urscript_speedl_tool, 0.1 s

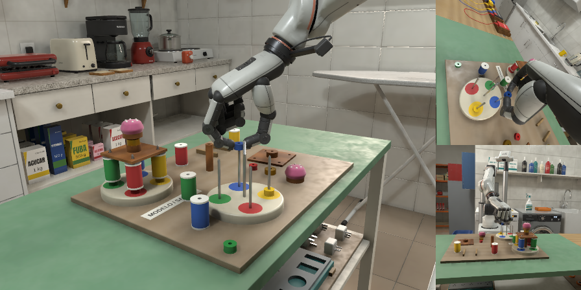R 35 230 700, -3 100 1, -99 -3 -16, 6, tips 25 46 154, 26 84 156, 9 64 89, -14 61 79, -31 59 72. Camera 339, -1 30 95, 100 2 0

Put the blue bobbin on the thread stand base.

speedl(in_tool([-0.001, 0.005, 0.026, 0.00, 0.00, 0.00]), a=5)
rq_move(255)
set_thumb([0.000, 0.000, 0.000])
set_index([0.000, 0.000, 0.000])
set_middle([0.000, 0.000, 0.000])
set_ring([0.000, 0.000, 0.000])
set_little([0.000, 0.000, 0.000])
